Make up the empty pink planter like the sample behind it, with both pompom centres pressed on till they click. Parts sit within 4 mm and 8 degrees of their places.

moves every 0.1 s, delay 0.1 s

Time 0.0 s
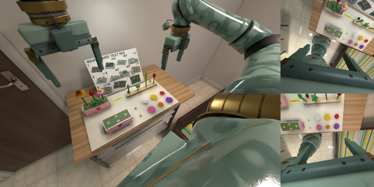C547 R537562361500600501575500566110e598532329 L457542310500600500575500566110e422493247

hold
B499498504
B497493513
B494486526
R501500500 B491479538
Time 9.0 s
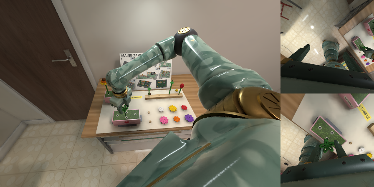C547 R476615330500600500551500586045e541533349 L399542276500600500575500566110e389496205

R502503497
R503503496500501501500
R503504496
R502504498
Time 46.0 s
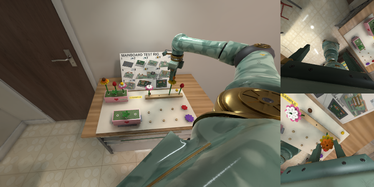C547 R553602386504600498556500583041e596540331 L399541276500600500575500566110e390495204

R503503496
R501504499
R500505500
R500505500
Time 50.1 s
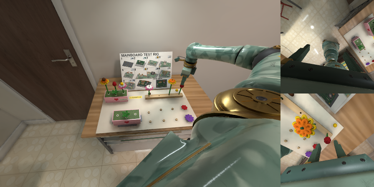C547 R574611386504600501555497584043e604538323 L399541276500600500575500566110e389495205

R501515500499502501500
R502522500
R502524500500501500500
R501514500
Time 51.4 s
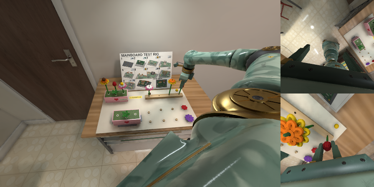C547 R574621386503600500557498582026e602539325 L399541276500600500575500566110e390495204

R499484500
R494473495
R487464488
R477466479
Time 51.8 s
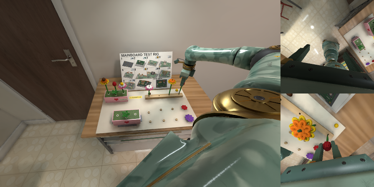C547 R571610383504600500557498582026e605537322 L399541276500600500575500566110e389495204

R467474472
R461482470499500501500
R459486470
R457488470
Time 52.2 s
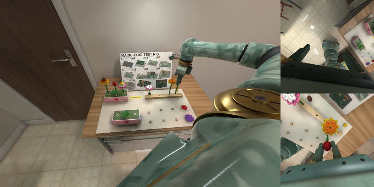C547 R558602373503600500556498582026e606536320 L399541276500600500575500566110e390495205

R456490471
R455491472500500501500
R454492473
R453493475
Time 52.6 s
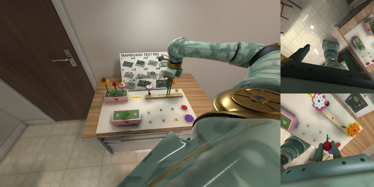C547 R537597359503600501557498582026e601538327 L399541276500600500575500566110e390495205

R453494477499500501500
R453494478e469507525
R452495479
R451496481500499501500
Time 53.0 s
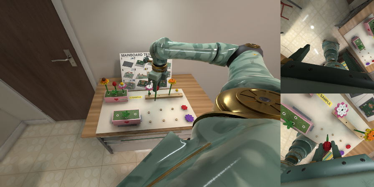C547 R518594350502600500557499582026e591541335 L399541276500600500575500566110e390495204

R451498482
R450498484500500501500
R450500486
R450504488
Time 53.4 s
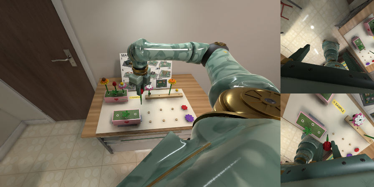C547 R494594342502600500556499583026e566544347 L399541276500600500575500566110e390495204

R450508490
R460513493500500502500
R475518496
R488518498
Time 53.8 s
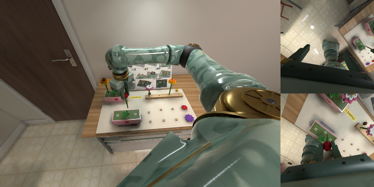C547 R478598338501600499556500583026e551546349 L399541276500600500575500566110e390495204

R496514499
R500509500
R501505500
R501502500
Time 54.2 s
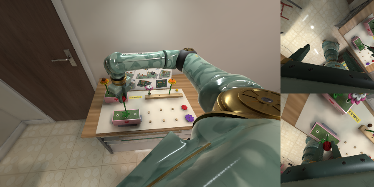C547 R475603338500600499556500583026e548550348 L399541276500600500575500566110e390495204

hold
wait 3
R501500500500500500509
R502502499
R503503498500501501500
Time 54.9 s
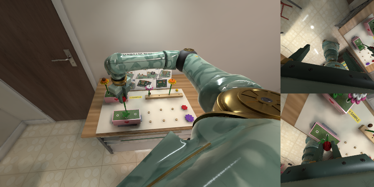C547 R476604338500600499556501583026e548551348 L399541276500600500575500566110e390495204

R503504497499501501509
R502505498
R501505499
R500505500
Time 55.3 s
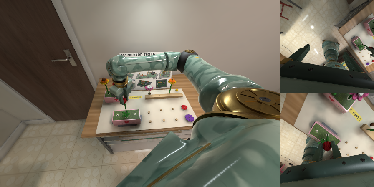C547 R477606338499600498557502582027e549552348 L399541276500600500575500566110e390495204

R500505500
R500505499
R500505499
R501506500
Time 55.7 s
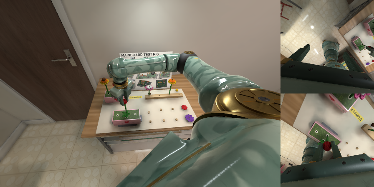C547 R476609337499600498557502582027e549553348 L399541276500600500575500566110e390495204

R501505500
R500505500
R500505499
R500505499
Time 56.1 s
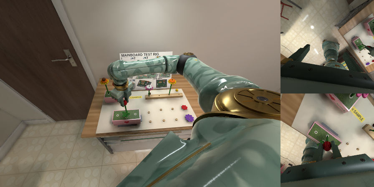C547 R476611338499600498557502582027e549555347 L399541276500600500575500566110e390495204

R500505500
R501505500
R501505499
R500505499
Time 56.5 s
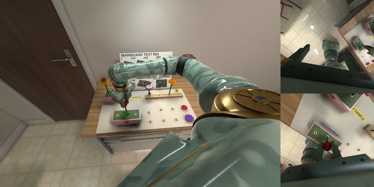C547 R477614338499600498557502582027e549556347 L399541276500600500575500566110e390495204

R500504500
hold
hold
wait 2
R500500499500500500512
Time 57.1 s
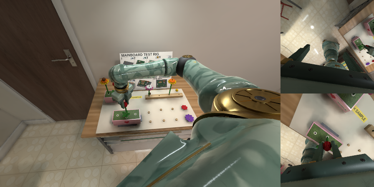C547 R476615338499600498557502582027e549557347 L399541276500600500575500566110e390495204

hold
hold
R500499500
R500496500
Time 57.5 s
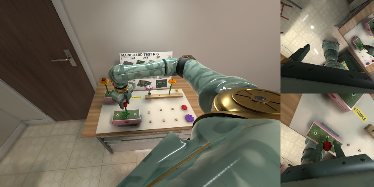C547 R476615337499600498557502582039e549557347 L399541276500600500575500566110e390495204

R500484500
R502472502
R510464509
R519462518500500500497
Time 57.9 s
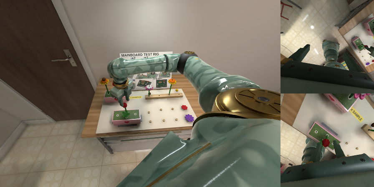C547 R477607338499600499557502582039e550553348 L399541276500600500575500566110e390495204

R530470526500500500496
R537480532
R540487535
R541491535
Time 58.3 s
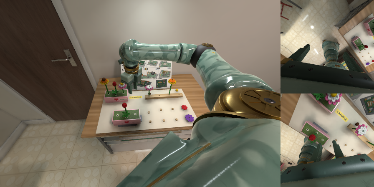C547 R491595351498600499557502582035e562545347 L399541276500600500575499566110e390495204

R542494535
R543495534
R544497534
R544498533
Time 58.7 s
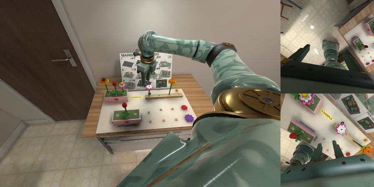C547 R512592368499600499557502582035e580543341 L399541276500600500575499566110e390495204

R544500532
R545501531501501499500
R546503530
R546504529
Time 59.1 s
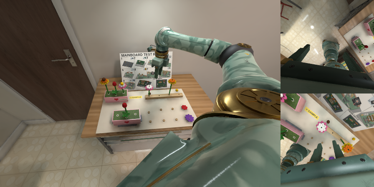C547 R531593382499600499557501582035e588542337 L399541276500600500575499566110e390495204

R546506528
R547510527
R547514524
R547518521
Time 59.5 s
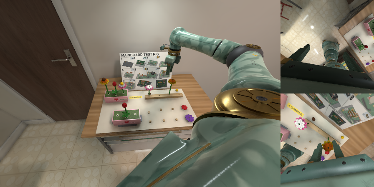C547 R549597393499600499557502582035e591541334 L399541276500600500575499566110e390495204

R545524517501500499500
R541531513
R534538509
R527545505
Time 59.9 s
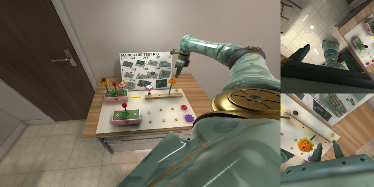C547 R568609400499600499558501582035e593543333 L399541276500600500575499566110e389495204

R519551501
R511551500
R505543499501500499500
R501532499
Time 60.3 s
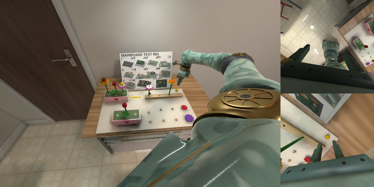C547 R576630401500600499558501582035e590549334 L399541276500600500575500566110e389495204

R500521499
R499514499
R500508500
R499503500
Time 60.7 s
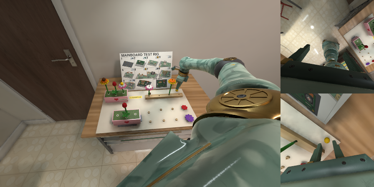C547 R576639401500600500558500582035e587554336 L399541276500600500575500566110e390495204

hold
hold
R500501499
R500506500
